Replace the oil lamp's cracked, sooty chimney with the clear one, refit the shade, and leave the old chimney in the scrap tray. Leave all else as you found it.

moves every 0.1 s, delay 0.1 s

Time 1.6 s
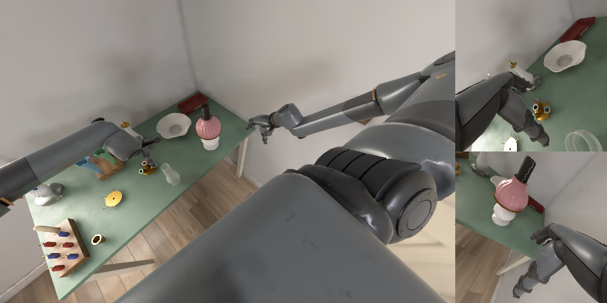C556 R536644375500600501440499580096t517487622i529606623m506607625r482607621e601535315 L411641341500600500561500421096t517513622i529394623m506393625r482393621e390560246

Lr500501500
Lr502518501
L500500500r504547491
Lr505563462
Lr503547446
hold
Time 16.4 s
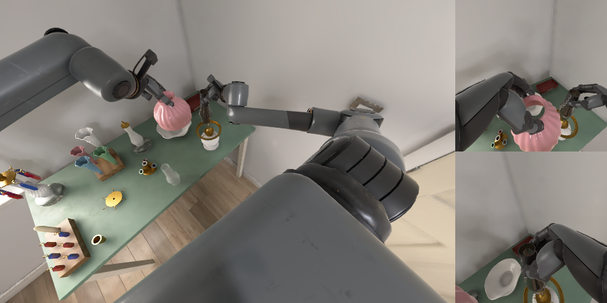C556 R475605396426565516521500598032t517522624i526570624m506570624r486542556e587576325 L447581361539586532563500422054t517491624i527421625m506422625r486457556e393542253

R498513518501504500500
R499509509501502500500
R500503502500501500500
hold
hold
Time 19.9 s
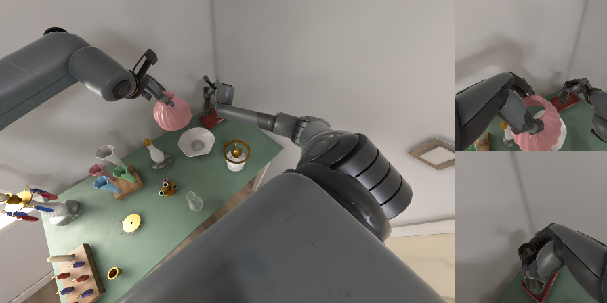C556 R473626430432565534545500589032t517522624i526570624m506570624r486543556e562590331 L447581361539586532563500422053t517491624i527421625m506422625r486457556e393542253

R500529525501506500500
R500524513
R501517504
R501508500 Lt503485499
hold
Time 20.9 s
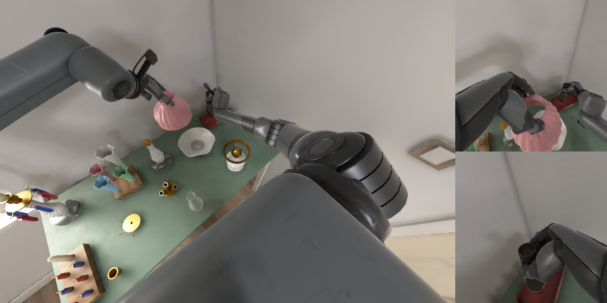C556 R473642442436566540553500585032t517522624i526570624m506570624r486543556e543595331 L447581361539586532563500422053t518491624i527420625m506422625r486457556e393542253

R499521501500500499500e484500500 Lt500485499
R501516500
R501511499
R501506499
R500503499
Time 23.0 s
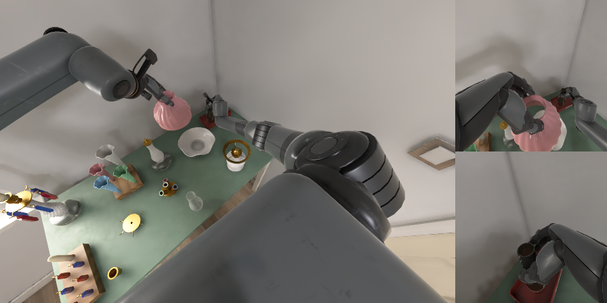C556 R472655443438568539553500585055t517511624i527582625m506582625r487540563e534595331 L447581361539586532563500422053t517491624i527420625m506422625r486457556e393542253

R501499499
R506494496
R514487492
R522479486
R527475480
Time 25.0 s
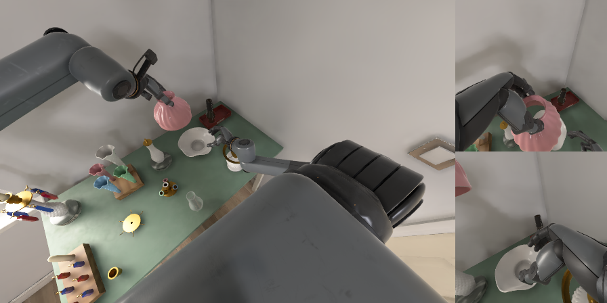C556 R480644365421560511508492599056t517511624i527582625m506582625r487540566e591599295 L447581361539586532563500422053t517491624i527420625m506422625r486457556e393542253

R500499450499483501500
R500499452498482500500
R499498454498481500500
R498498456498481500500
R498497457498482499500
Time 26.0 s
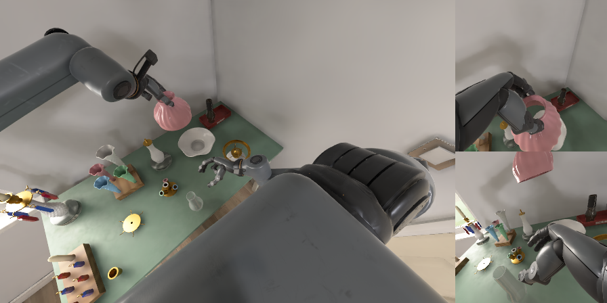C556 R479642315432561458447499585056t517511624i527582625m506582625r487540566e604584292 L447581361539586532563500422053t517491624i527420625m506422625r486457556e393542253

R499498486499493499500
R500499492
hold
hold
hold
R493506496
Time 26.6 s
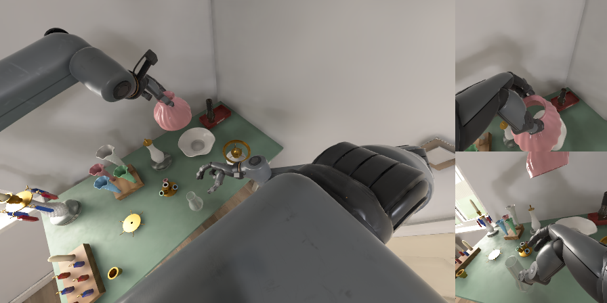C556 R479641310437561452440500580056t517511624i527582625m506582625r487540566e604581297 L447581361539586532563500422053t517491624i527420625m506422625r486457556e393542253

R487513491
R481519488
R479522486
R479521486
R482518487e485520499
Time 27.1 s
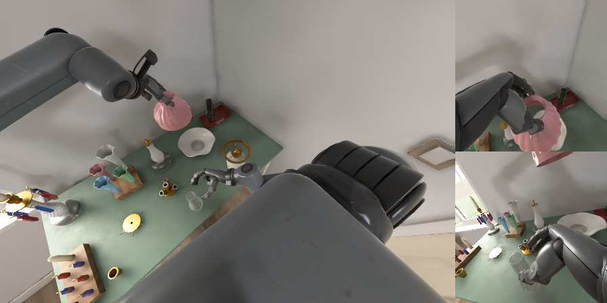C556 R471649305437561452440500580056t517511624i527582625m506582625r487540566e598590298 L447581361539586532563500422053t517491624i527420625m506422625r486457556e393542253

R487513490501500500500e488514499
R491509493e492510499
R495506496e495506499
R497504498
hold
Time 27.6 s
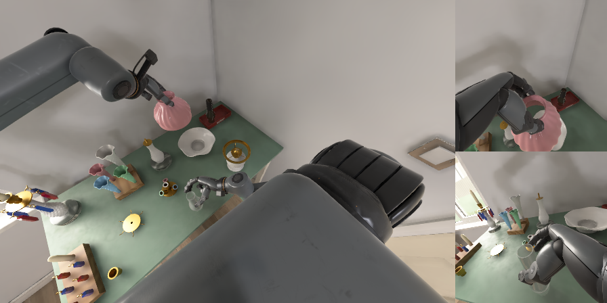C556 R464656300437561453440500580056t517511624i527582625m506582625r487540566e592597297 L447581361539586532563500422053t517491624i527420625m506422625r486457556e393542253

hold
hold
Rt500505500i500495500m500495500
hold
Ri500495500m500495500
Rt500504500i500495500m500494500
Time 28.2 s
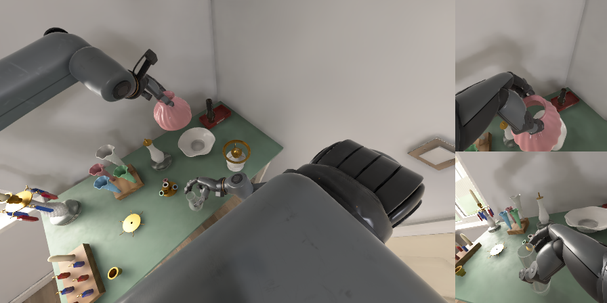C556 R464656300437561453440500580048t517514624i526578625m506578625r487540566e592598297 L447581361539586532563500422053t517491624i527420625m506422625r486457556e393542253

Rt500504500i500495500m500494500
Ri500495500m500494500
Rt500504500i500495500m500494500
Rt500505500i500495500m500494500
Rt500501500i500495500m500494500
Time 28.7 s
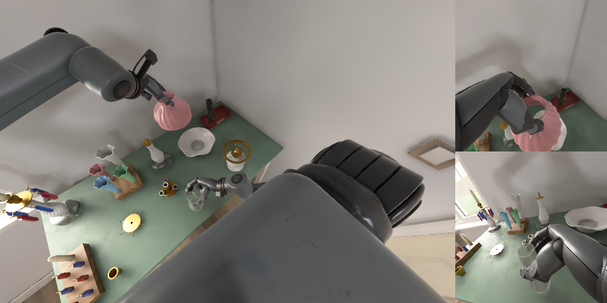C556 R464656300437561453440500580036t517519624i526571625m506570625r487540566e592598297 L447581361539586532563500422053t517491624i527420625m506422625r486457556e393542253

Rt500500499i500495500m500500499
R500500499i500495500
Ri499495500
Rt500507499i500498499m500496499
Rt501513499i500497499m500493499r500501498
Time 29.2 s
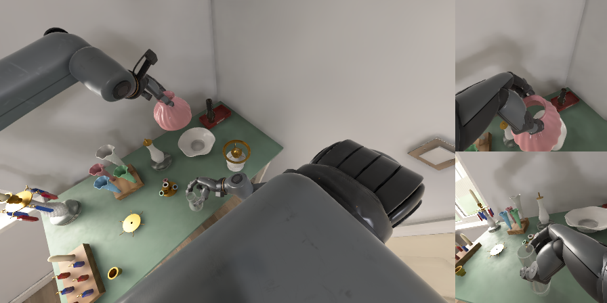C556 R464656300437561453440500580034t517517623i525566625m506570624r487540566e592598297 L447581361539586532563500422053t517491624i527420625m506422625r486457556e393542253

Rt501517498i500495498m500492498r500500497
Rt501515498
Ri499493498m500492498r500500497
Rr500500497
hold
R500500500r500500497
hold
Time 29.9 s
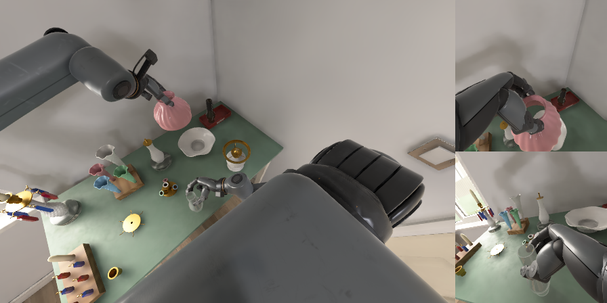C556 R464656300437561453440500580031t517520624i525566625m506568625r487540561e592598297 L447581361539586532563500422053t517491624i527420625m506422625r486457556e393542253

R500496500
R500489500r500501498
R500478500
R501468500
R504462505m500492497r500501499
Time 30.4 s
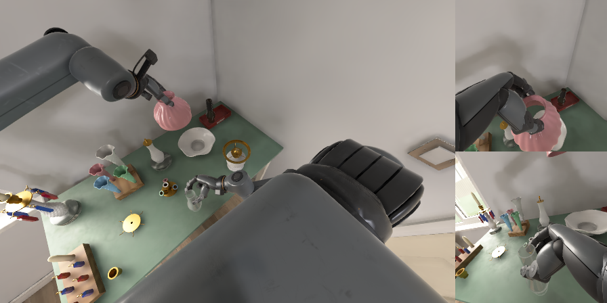C556 R464650300437561453440500580031t517520624i525566625m506568625r487541558e593594301 L447581361539586532563500422053t517491624i527420625m506422625r486457556e393542253

R509462513500501500500e510466524
R515473524500502500500e513470511
R520494534500502500500e515484492
R522500540500502501500e514490486
R520490542e511484494
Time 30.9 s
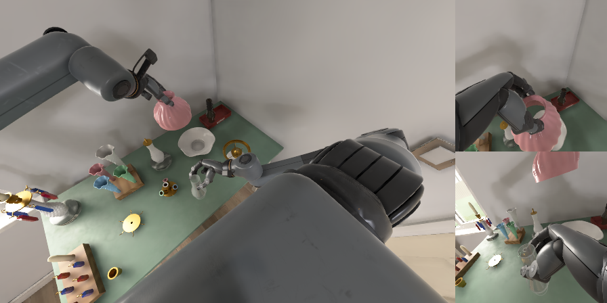C556 R471637313436561454442500581031t517520624i525566624m506568625r487542557e599580309 L447581361539586532563500422053t517491624i527420625m506422625r486457556e393542253

R518477538e510475501
R518468534
R521465530500501500500
R524464528
R527466527500502500500
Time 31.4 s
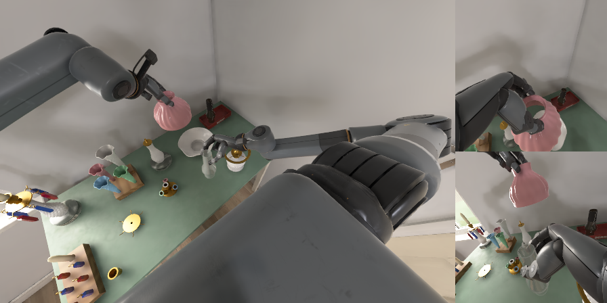C556 R482623332435561455443500582031t517519624i525566624m506568625r487542557e606566307 L447581361539586532563500422053t517491624i527420625m506422625r486457556e393542253

R529469528
R531471528500502501500
R533473529500503501500e510485480
R536476530500503500500e508489482
R537481530500502500500
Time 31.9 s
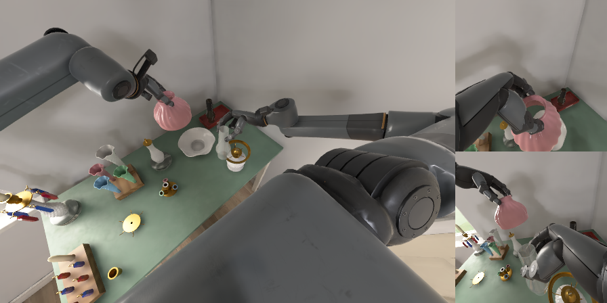C556 R498607347433561458446500584031t517519624i525566624m506568625r487542557e612552299 L447581361539586532563500422053t517491624i527420625m506422625r486457556e393542253

R534491527500502500500
R527507521500502500500
R516517513
R507518506
R501512501
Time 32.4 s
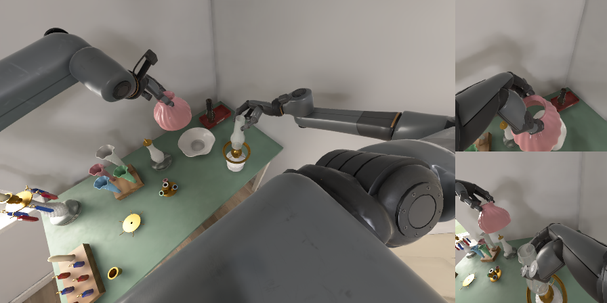C556 R512608359432561459448500586031t517519624i525566624m506568625r487542557e613553295 L447581361539586532563500422053t517491624i527420625m506422625r486457556e392542253

hold
R500501499500501500500
hold
hold
R499510500501500498500
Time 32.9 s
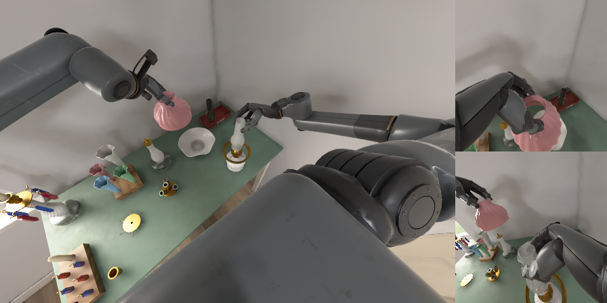C556 R512611359432561460449500586031t517519624i525566624m506568625r487542557e613555295 L447581361539586532563500422053t517491624i527420625m506422625r486457556e393542253

R498521501502500497500
R498523501
R499520500501500499500
R501516499
R501511499
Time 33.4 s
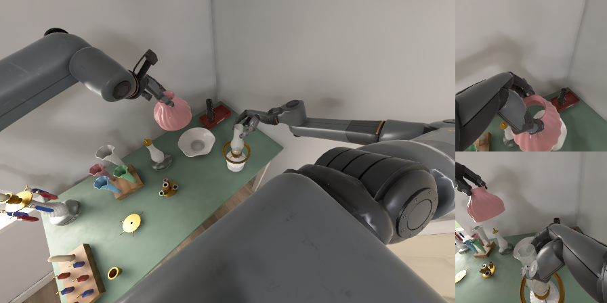C556 R512621359434564461449500586031t517519624i525566624m506568625r487542557e612559297 L447581361539586532563500422053t517491624i527420625m506422625r486457556e393542253

R500506499
R500503499
hold
hold
R500501500t502511498i500496499m500493497
Rt501504500i500499500m500498500
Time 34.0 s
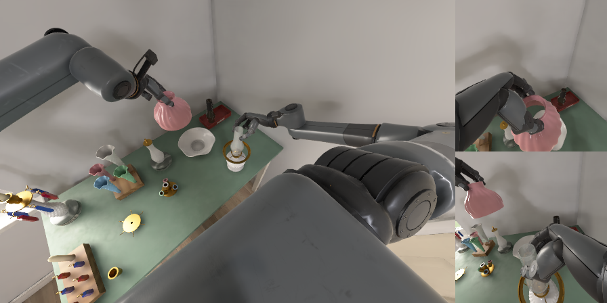C556 R512624359434564461449500586031t517519624i525566624m506568625r487542557e611561297 L447581361539586532563500422053t517491624i527420625m506422625r486457556e393542253

Rt500499500i500501500m500501500
Rt499499500i500501500m500502500
Rt499499500i500502500m500502500
Rt499498500i500502500m500502500
Rt500495500i501508500m500507500r500499501
Rt500490500i501513500m500512500r500499505
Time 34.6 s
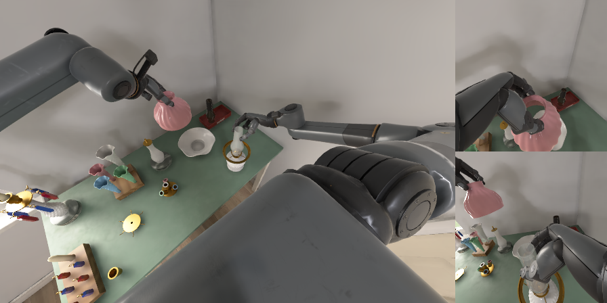C556 R512624360434564461449500586036t517517624i526569625m506570625r487542557e611561297 L447581361539586532563500422053t517491624i527420625m506422625r486457556e393542253

Rt500493500i501512500m500511500
Rt500497500r500499506
Rt500501500r500499505
hold
R501498500r500500503 L501500499
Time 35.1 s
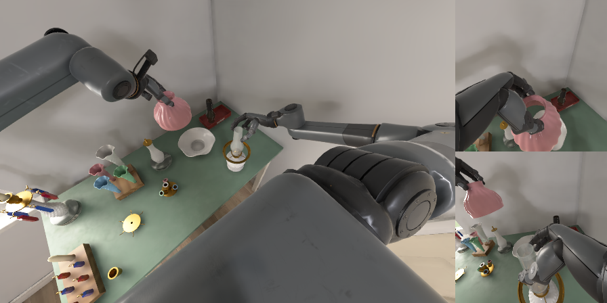C556 R512624360434564461449500586056t517510624i527582625m506582625r487540564e611561297 L447581361539586532563500422053t517491624i527420625m506422625r486457556e393542253

R506494503 L509502499
R512489506 L519504500500501500500
R519484510e503491496 L530505500500502501500
R525479513e504491493 L539505499500503501500
R530480515501502501500e505491489 L546503498499503500500
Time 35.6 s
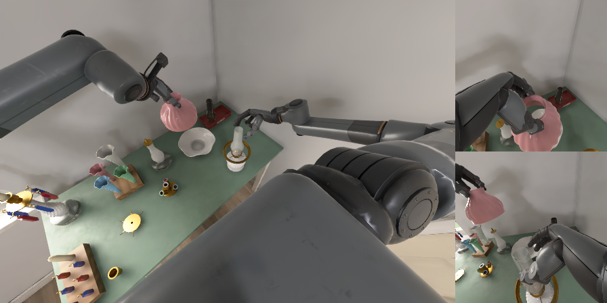C556 R517619362434564461449500586056t517510624i527582625m506583625r487540567e612558296 L454583361539587531561500421053t517491624i527420625m506422625r486457556e396542257

R534485514501504501500e505496486 L548501497499502500500
R534498510503508502500e506507476 L549499496500502501500
R533510505504512503500 L550498496500503501500i500507500m499508498
R528516501504513503500 L550496495500503500500
R522516500504511502500 L549496495500503500500
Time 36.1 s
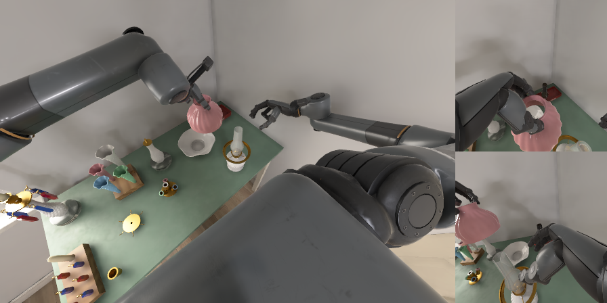C556 R533615369428564472460495591056t517511624i527582625m506583625r487540567e615559286 L480584360540587528557500418053t517491624i527420625m506422625r486457556e407541268

R514513500503508501500 L549497495
R508509500502505501500 L547501495500502501500
R504504500 L541511495500502501500
R501501500500501500500 L532523496500502500500
L518533498
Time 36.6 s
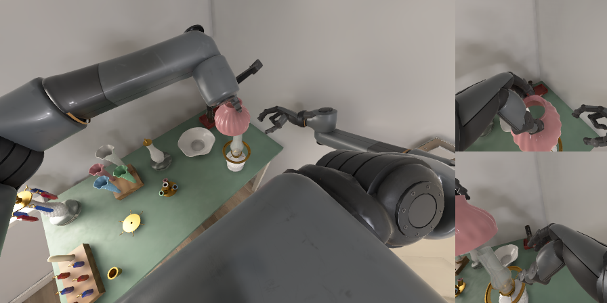C556 R541621370423562484472490595056t517511624i527582625m506583625r487540567e615566277 L506585358540588526554501416053t517491624i527420625m506422625r486457556e423539278

L505538499
R499499499 L498535499
L498528499e502517500
L499520499
L500513499
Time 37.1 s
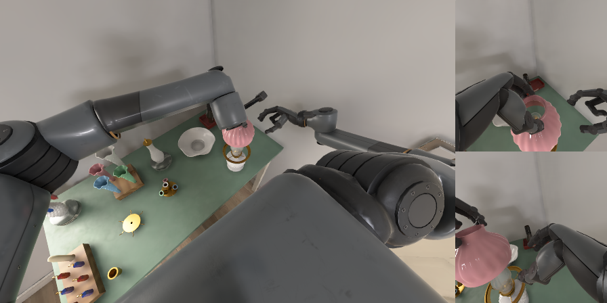C556 R541621370424563485473490596056t517511624i527582625m506583625r487540567e615566277 L510603358541588526553500415053t517491624i527420625m506422625r486457556e428548280

L500506499
hold
hold
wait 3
L499498500
hold
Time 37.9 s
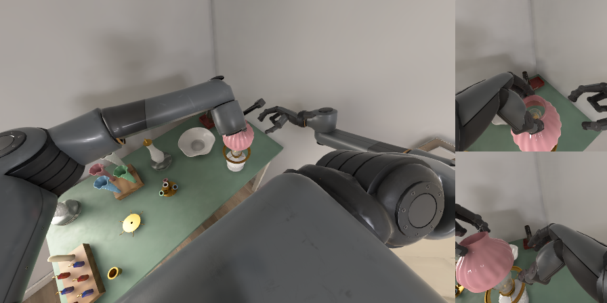C556 R541621370423563485473490596056t517511624i527582625m506583625r487540567e615566277 L510607358541588526553500415053t517491624i527420625m506422625r486457556e428550280

hold
L500499499
hold
L500504499
L500514500
L500523500
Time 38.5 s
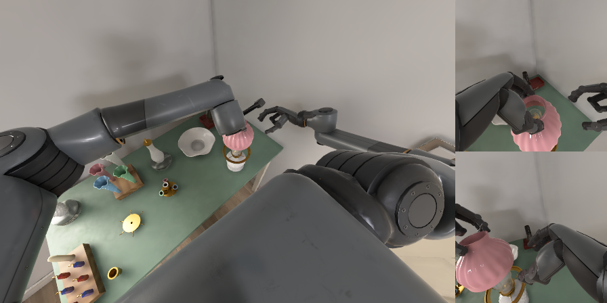C556 R541621370423563485473490596056t517511624i527582625m506583625r487540567e615566277 L510607358541588526553500415053t517491624i527420625m506422625r486457556e428550280

L499527499
L499530499
L500534499
L500533500
L500527500
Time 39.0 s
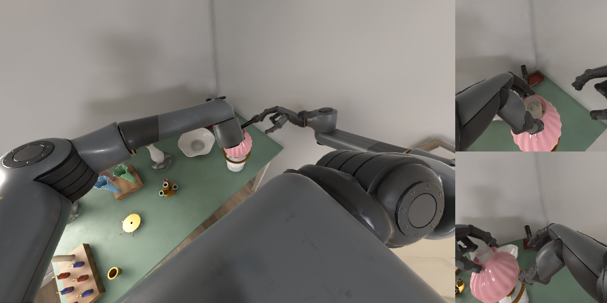C556 R541621370424563485473490596056t517511624i527582625m506583625r487540567e615566277 L510623358541588526553500415053t517491624i527420625m506422625r486457556e430557280

L499520500
L499514499
L499508499
L500505499
L500503499
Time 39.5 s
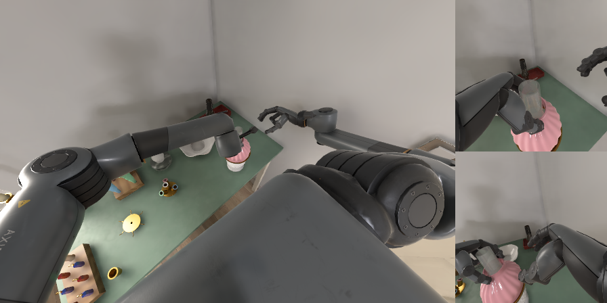C556 R541621370424563485473490596056t517511624i527582625m506583625r487540567e615566277 L510633358541588526553500415053t517491624i527420625m506422625r486457556e433562279

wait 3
Lt501489499i500505499m499506498
Lt500496500i500502500m500502500
Lt500501500i500499500m500499500
Lt500501500i500498500m500498500
Lt500502500i500498500m500498500
Lt500502500i500497500m500497500
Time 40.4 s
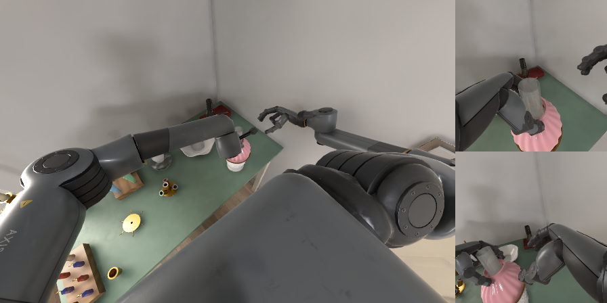C556 R541621370423563485473490596056t517511624i527582625m506583625r487540567e615566277 L510634358540588526553501415057t517493623i527419625m506420625r486457556e433562279

Lt500505500i501493500m500493500r500501502
L500500500t500508500i501489500m500487500r500501505
Lt500506500r500501505
Lt500502500r500501505
L499499499r500501505
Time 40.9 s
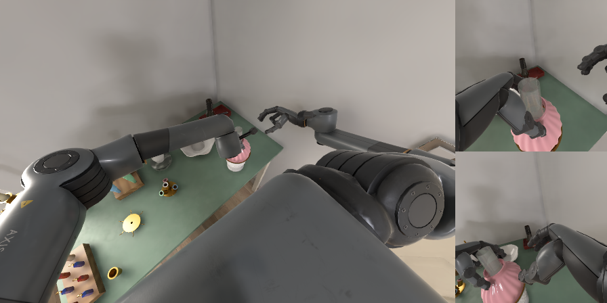C556 R541621370423563485473490596056t517511624i527582625m506583625r487540567e615566277 L510634358541588526553500415076t517501624i528408625m506408625r487458561e433562279

L494495496r500501505
L487489493r500501504
L480483488
L475479485e470488491
L471476483
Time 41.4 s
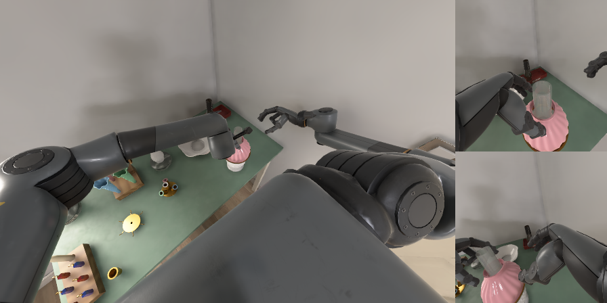C556 R541621370423562485473490596056t517511624i527582625m506583625r487540567e615566277 L504629354540588526553501415076t517500624i528407625m506407625r487460567e426559278

L470475482
L473477483
L477481486
L484486490
L489491493
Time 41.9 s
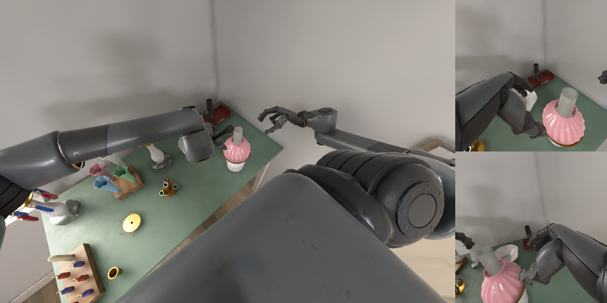C556 R541621370423562485473490596056t517511624i527582625m506583625r487540567e615566277 L490617345541588526553501415076t517500624i528407625m506407625r487460567e410551270

L495495497
hold
L500500500
hold
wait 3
L500501500
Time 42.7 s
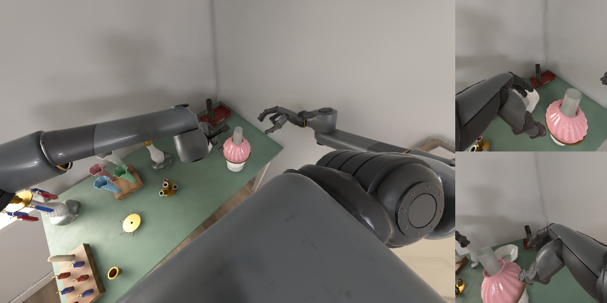C556 R541621370423563485473490596056t517511624i527582625m506583625r487540567e615566277 L488616344541588526553500415076t517500624i528407625m506407625r487460567e407549268

hold
hold
hold
hold
hold
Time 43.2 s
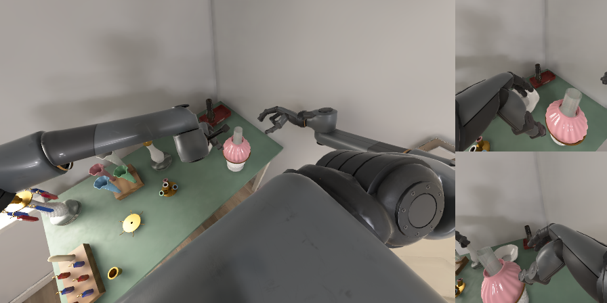C556 R541621370423563485473490596056t517511624i527582625m506583625r487540567e615566277 L488616344541588526553500415076t517500624i528407625m506407625r487460567e407549268

hold
hold
hold
hold
hold
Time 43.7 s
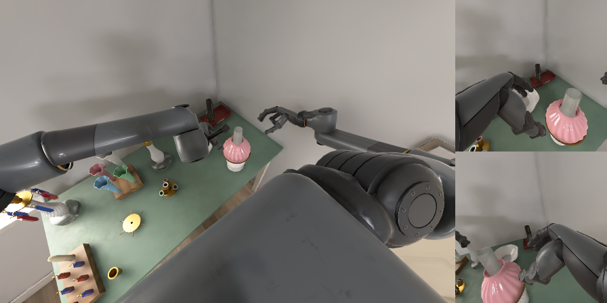C556 R541621370423563485473490596056t517511624i527582625m506583625r487540567e615566277 L488616344541588526553500415076t517500624i528407625m506407625r487460567e407549268

done
